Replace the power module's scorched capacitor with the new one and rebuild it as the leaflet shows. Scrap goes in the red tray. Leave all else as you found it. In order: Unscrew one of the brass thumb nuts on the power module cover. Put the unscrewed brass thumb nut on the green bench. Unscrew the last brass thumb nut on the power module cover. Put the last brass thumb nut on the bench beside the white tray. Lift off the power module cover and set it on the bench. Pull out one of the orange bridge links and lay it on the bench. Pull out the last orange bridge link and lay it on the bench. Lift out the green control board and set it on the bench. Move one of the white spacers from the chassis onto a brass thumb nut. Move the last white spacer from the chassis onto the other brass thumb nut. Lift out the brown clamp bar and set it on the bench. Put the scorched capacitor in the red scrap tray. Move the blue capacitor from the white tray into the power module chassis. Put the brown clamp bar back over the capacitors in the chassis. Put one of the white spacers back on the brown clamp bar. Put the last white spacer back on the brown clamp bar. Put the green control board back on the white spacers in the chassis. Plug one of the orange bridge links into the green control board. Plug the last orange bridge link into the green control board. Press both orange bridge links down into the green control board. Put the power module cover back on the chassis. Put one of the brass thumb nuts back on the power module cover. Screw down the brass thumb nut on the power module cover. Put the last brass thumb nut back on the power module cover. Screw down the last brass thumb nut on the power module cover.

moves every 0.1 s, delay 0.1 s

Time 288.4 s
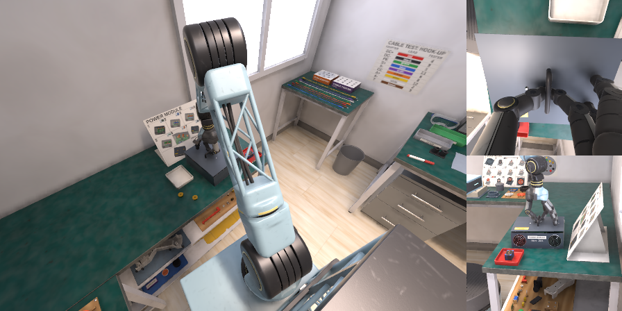C547 R468687432502600498428503570000t500495672i530595676m500507677r470595676e489534356

hold
R500500500
R500501500
R500502500
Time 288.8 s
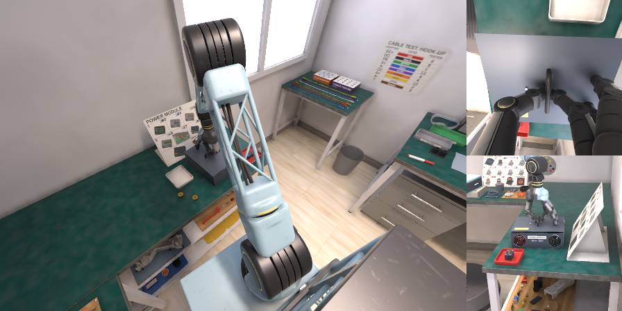C547 R468687432502600498428503570000t500495672i530595676m500507677r470595676e489534356

R500502500
R501502499
hold
hold
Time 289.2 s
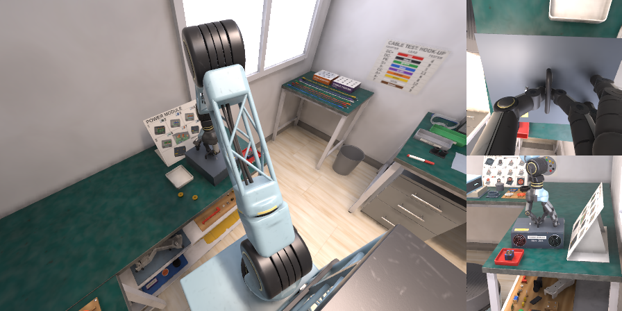C547 R468689432502600498428503570000t500495672i530595676m500507677r470595676e489535357

R500499500
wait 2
R500500500t500515493m500470483
R500499500t500505498m500489495
Rt500499500i500502499m500501500r500502499
Rt500498500m500502500
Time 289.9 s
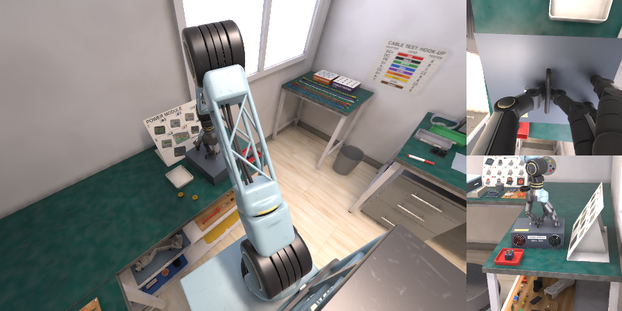C547 R468689432502600498428503570000t500495672i530595676m500506677r470595676e489535357

Rt500498500m500503501
Rt500498500m500502500
Rt500497500m500503500
Rt500490501i500511495m500508500r500511494
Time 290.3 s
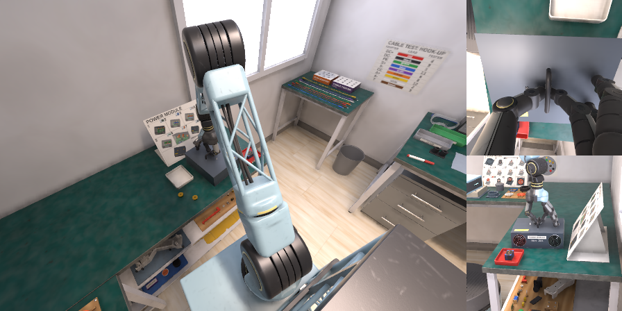C547 R468689432502600498428503570000t500493673i530596675m500510678r470596675e489535357

Rt500486502i500519489m500513500r500517491
Rt500487503i500519488m500512500r500516490
Ri500515489m500506500r500515489
Rt500495501i500511491m500501500r500512490
